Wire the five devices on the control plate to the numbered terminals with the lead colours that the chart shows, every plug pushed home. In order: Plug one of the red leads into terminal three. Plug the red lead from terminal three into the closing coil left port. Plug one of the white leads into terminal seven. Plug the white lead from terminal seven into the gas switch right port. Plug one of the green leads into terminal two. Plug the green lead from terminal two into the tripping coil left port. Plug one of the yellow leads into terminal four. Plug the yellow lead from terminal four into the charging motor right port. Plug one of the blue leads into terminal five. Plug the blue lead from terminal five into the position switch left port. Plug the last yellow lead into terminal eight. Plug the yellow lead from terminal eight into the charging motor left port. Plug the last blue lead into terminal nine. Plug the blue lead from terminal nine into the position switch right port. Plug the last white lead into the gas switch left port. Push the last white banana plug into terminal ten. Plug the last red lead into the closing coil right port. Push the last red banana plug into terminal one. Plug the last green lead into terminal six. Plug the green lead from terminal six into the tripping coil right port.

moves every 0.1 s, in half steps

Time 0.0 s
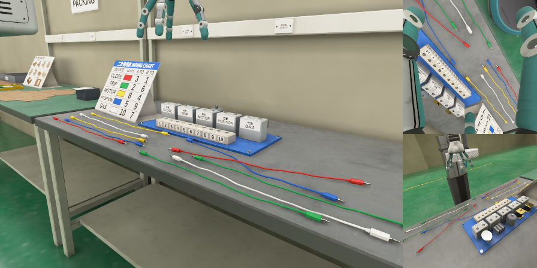C517 R485488427500600500419500558158t500410647i585472647m553573647r447573647l415472647e414363389

R500498497
R499506504500510500500t500504500i496501500m498497500r502497500l504501500
R500518514502526501500t500507500i493502500m496494500r504494500l507502500
R500526517502536501500t500510500i491503500m494492500r506492500l509503500
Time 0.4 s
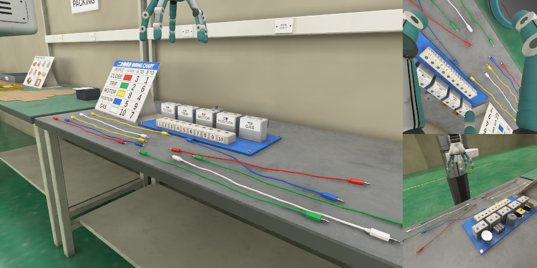C517 R485491429499600500427499568152t500416647i580474647m550568647r450568647l420474647e415364390

R500530514500538503500t500510500i491503500m494492500r506492500l509503500
R499530512500538503500t500508500i490503500m494492500r506492500l510503500
R499532512500538503500t500506500i490503500m494492500r506492500l510503500
R499532509500538503500t500505500i490504500m494491500r506491500l510504500
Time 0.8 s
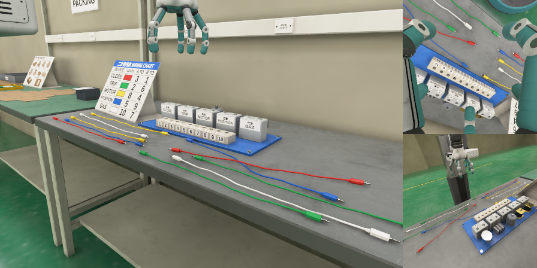C517 R485498432497600501449498586128t500426647i568478647m542558647r458558647l432478647e420366394

R500532507499538502500t500506500i490504500m494491500r506491500l510504500
R500532507499538502500t500507500i490504500m494491500r506491500l510504500
R499532509500538503500t500507500i490503500m493491500r507491500l510503500
R500532507500538503500t500508500i489503500m493491500r507491500l511503500
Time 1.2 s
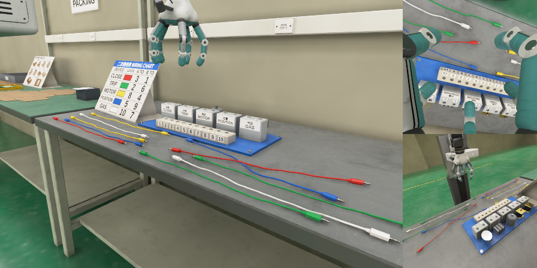C517 R485505434495600501476498597105t500435647i556482647m534547647r466547647l444482647e425369397

R500530507499538502500t500508500i489503500m493491500r507491500l511503500
R500530507499538502500t500509500i489504500m493491500r507491500l511504500
R498532506499538502500t500509500i489504500m493491500r507491500l511504500
R498532506499538502500t500509500i489504500m493490500r507490500l511504500
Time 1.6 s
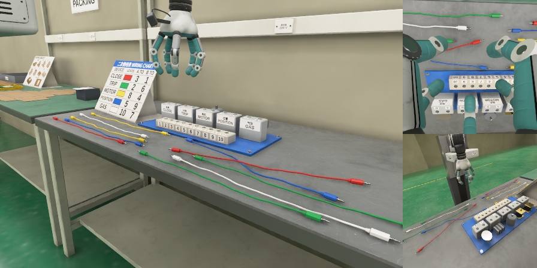C517 R485512436494600501505499600080t500446647i543486647m526536647r474536647l457486647e430373400

R500532507499538502500t500509500i489504500m493490500r507490500l511504500
R500532507499538502500t500510500i489503500m493490500r507490500l511503500
R498530506499538502500t500511499i488503499m493490499r507490499l512503499
R498532506498538503500t500511499i494502499m496495499r504495499l506502499
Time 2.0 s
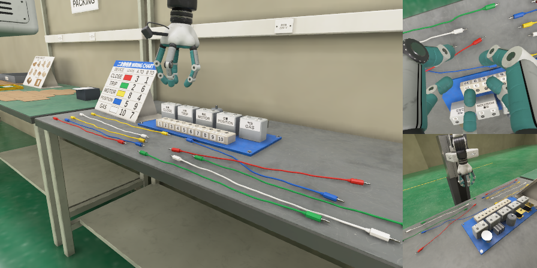C517 R485519438493600501533501594052t500459647i530490647m518525647r482525647l470490647e435377404

R499532504496538502500t500511500i495502500m497496500r503496500l505502500
R499532504497538500500t500511500i497501500l503501500
R498530506499536502500t500502499i495502498m497496498r503496498l505502498
R500530507499538502500t500511495i482506491m489484491r511484491l518506491
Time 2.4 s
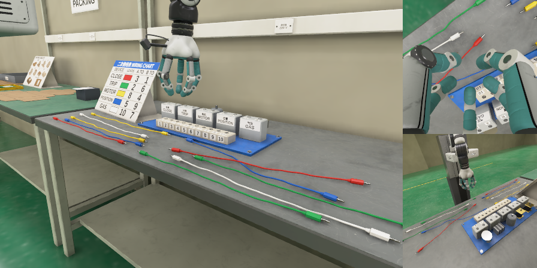C517 R485527440492600501558504581039t500468646i524492645m515521646r485521646l476492645e439381407

R499532504497538500500t500502500i500500501m501500500r499500500l500500501
R499532504497538500500i504498503m503504503r497504503l495498503
R500532507497538500500t500499503i509497504m505508504r495508504l491497504
R498532506497538500500t500505498i493502496m495494497r505494497l508502496
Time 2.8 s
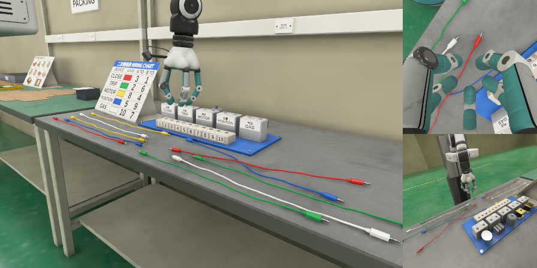C517 R485534441491600501579506561037t500472647i525492646m515521646r485521646l475492646e443386410

R499532504497538500500t500501500i502500500m501501500r499501500l499500500
R499532504500538500500i503499501
R498532506500538500500
R498530506497538500500l497499501
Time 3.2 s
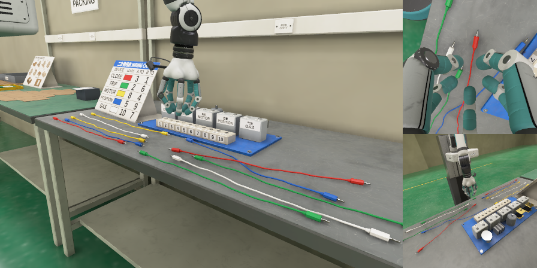C517 R485541443491600502593507536037t500473646i525492646m516521646r484521646l475492646e446391413

R499532504497538500500
R499532504497538500500
R499532504497538500500
R499530504497538500500
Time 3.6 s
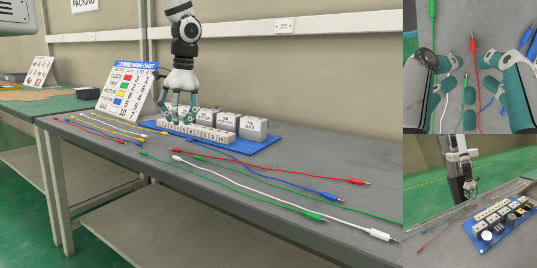C517 R485549444491600502599508508038t500472646i526492646m516522646r484521646l474492646e449396415

R499532504498538499500
R499532504498538499500
R499532504499538502500
R498532503499538502500
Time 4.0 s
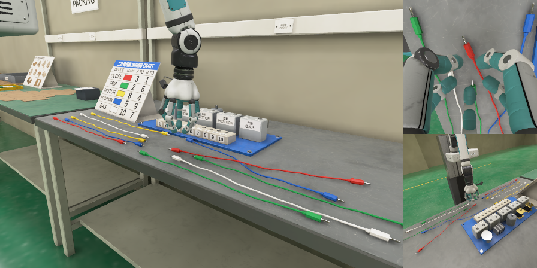C517 R485556446491600503597509479038t500472646i526492646m516522646r484522646l474492646e452402418

R499530502498538499500
R499522502498528499500
hold
R498500499
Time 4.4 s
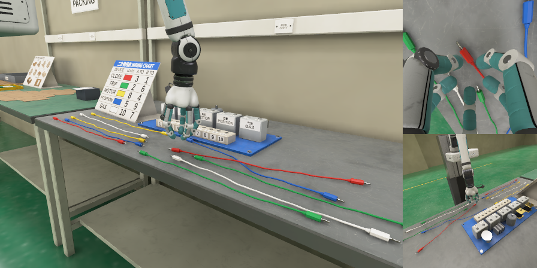C517 R485560446492600503593508463038t500472646i526492646m516522646r484522646l474492646e454406419

hold
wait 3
R500496497
hold
hold
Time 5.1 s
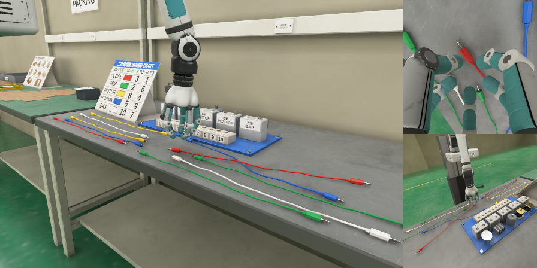C517 R485560446492600503593508464038t500472646i526492646m516522646r484522646l474492646e453405419

R497504498
R493528500500502500500
R490552503500504500500
R492556501
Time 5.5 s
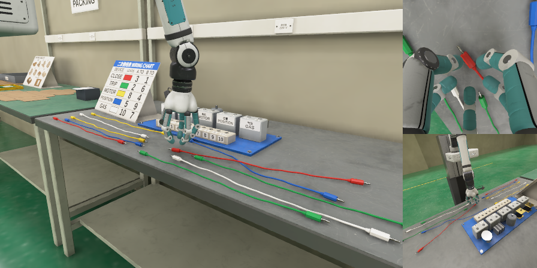C517 R484566446492600503592508462038t500472646i526492646m516522646r484521646l474492646e455410421

R496544499
R498528499
R498516499t500501500i499500500m499499500r501499500l501500500
R498508499t500499500i496501500m497497500r503497500l504501500
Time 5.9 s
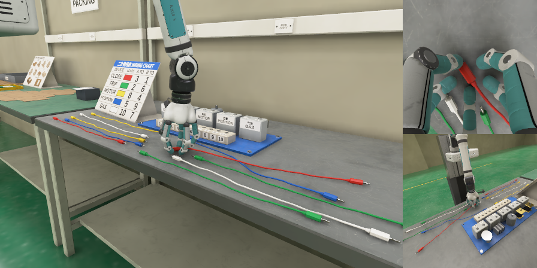C517 R484572446492600503592509462038t500472646i526492646m516521646r484521646l474492646e457415423

R501508498
R501510498i495502500m497497500r503497500l504501500
Rt500499501i495502500m497497500r503497500l504501500
Rt500499501i495502500m497497500r503497500l504501500
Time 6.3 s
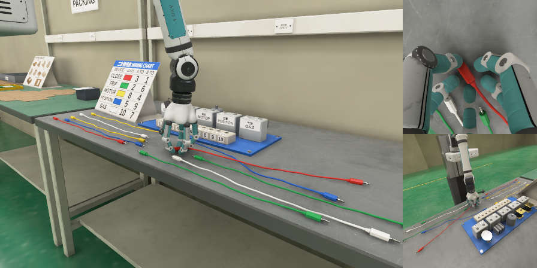C517 R484572447492600504592509462034t500471646i521493647m514519646r487518646l479493646e457416422

R498508496i495502500m497496500r503497500l504502500
Ri495502500m497496500r503496500l505502500
R497506498i495502500m497496500r502496500l505502500
Ri495502500m497496500r503496500l505501500
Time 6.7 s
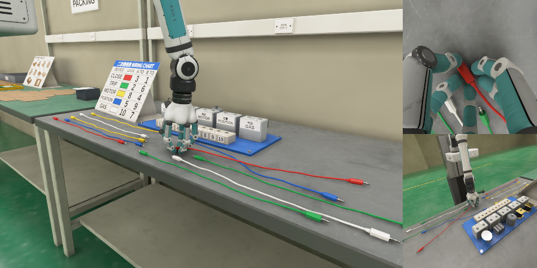C517 R484572447492600504592509462028t500470646i515495647m511516647r490514647l484495647e457416422

R497504498i494501500m497496500r503496500l505501500
Ri494501500m497495500r503496500l505502500
R498500496i498500499m497495499r500500499l501500499
R497496498m497495500l500500499
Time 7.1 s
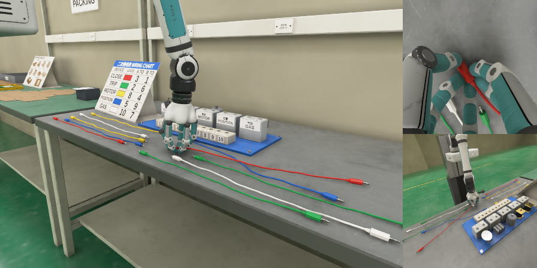C517 R484572446492600503592509462024t500469647i512496648m509512647r492512647l487496648e457416422

R497490498t500505498i490503495m495494496r505493496l509503495
R497476498t500515493i477507485m488483486r513482487l523507486
R500462497t500524488i467511475m482475475r519473477l533511475
R500450497t500523487i465512470m481474473r520473473l535512471
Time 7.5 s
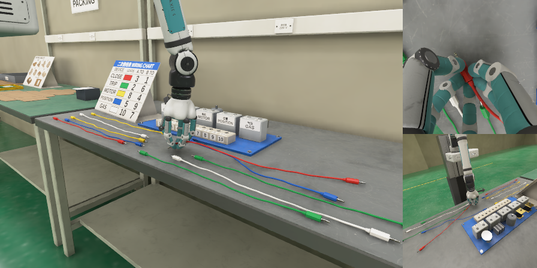C517 R484568446492600503592508462014t500476644i510495647m507508645r493509645l488495647e456412422

R500446500t500519489m481476475r519474475
R498464499t500520489
R498486499
hold
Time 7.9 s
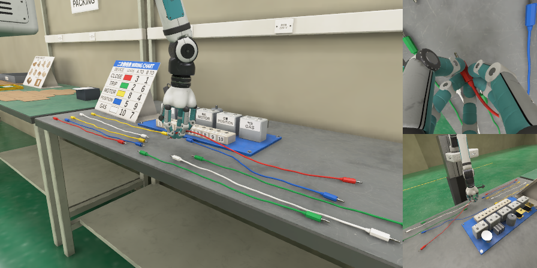C517 R484561446492600503592508462013t500476645i510496647m506507645r494508645l489496647e453406420

hold
hold
hold
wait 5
R493476493497500500500
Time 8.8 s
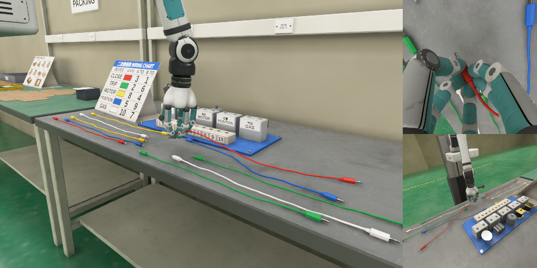C517 R484560446492600503592508462013t500476645i510496647m506507645r494508645l489496647e453406420

R485452487493500500500
R466442478484498501500
R447446474477494501500
R443454501473488496500
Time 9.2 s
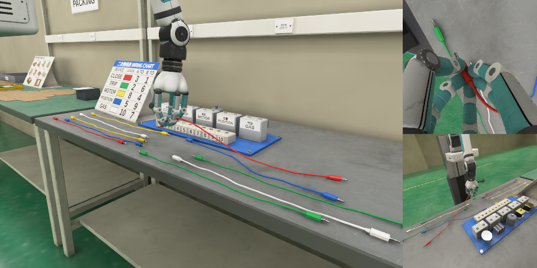C517 R475549442493599490593504464013t500476645i510496647m506507645r494508645l489496647e446396420

R448462534475480490500
R465472563477478484500
R481480578481478479500
R492484583484480474500
